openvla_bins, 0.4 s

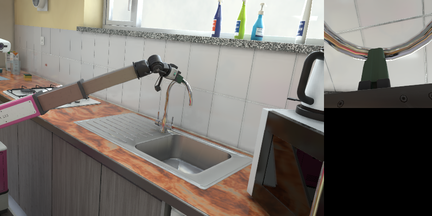R 94 -152 1472, 68 35 64, -59 -25 77, 0. Camera 1430, 10 -97 -24

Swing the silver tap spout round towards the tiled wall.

147 127 141 131 99 121 0
